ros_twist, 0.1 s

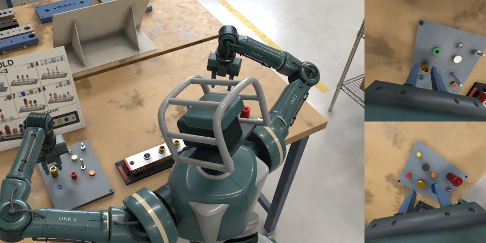R 341 -341 146, 0 0 -100, -83 -55 0, 48. L 454 287 53, 0 0 -100, -19 -98 0, 30. Base. Camera -429 535 1138, 52 -47 -72, -64 -76 3

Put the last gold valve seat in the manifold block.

right_twist: {linear: {x: 0.000, y: 0.000, z: 0.000}, angular: {x: 0.00, y: 0.00, z: 0.00}}
right_gripper: {position: 0.048}
left_twist: {linear: {x: 0.000, y: 0.000, z: 0.000}, angular: {x: 0.00, y: 0.00, z: 0.00}}
left_gripper: {position: 0.000}
cmd_vel: {linear: {x: 0.000, y: 0.000}, angular: {z: 0.00}}
